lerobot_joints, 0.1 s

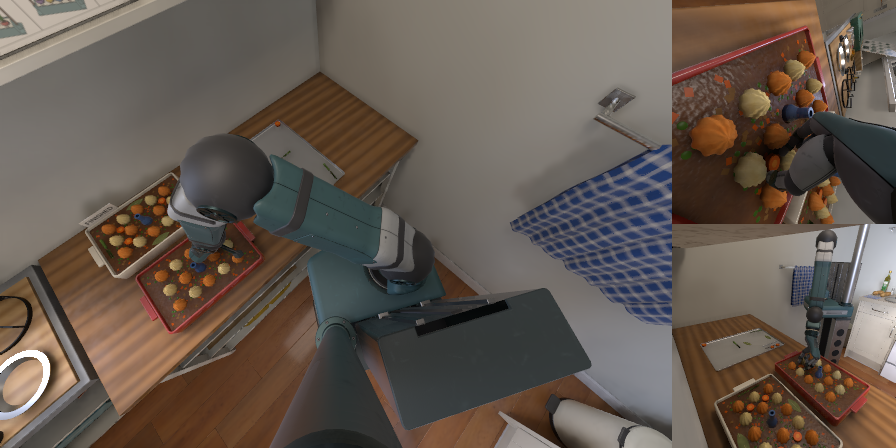R joints -67 44 109 -8 -58, 303 507 54, 54 -3 -84, -35 90 -26, 15, tips 15 26 124, 15 69 126, 6 45 64. Torso joints 644. Base. Camera -6 159 790, 35 -9 -93, -25 -97 0
{"j1.pos": -66.5, "j2.pos": 44.0, "j3.pos": 109.4, "j4.pos": -7.7, "j5.pos": -58.1, "grip.pos": 16, "thumb_x.pos": 14.9, "thumb_y.pos": 26.4, "thumb_z.pos": 124.1, "index_x.pos": 15.1, "index_y.pos": 68.8, "index_z.pos": 125.7, "middle_x.pos": 6.4, "middle_y.pos": 44.7, "middle_z.pos": 63.7, "t1.pos": 644.3, "forward.pos": 0.0, "left.pos": 0.0, "turn_left.pos": 0.0}

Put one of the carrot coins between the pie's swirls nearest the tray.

{"j1.pos": -66.6, "j2.pos": 44.0, "j3.pos": 109.3, "j4.pos": -7.7, "j5.pos": -58.1, "grip.pos": 17, "thumb_x.pos": 15.1, "thumb_y.pos": 25.7, "thumb_z.pos": 124.5, "index_x.pos": 15.1, "index_y.pos": 69.4, "index_z.pos": 125.8, "middle_x.pos": 6.4, "middle_y.pos": 44.1, "middle_z.pos": 66.8, "t1.pos": 644.3, "forward.pos": 0.0, "left.pos": 0.0, "turn_left.pos": 0.0}
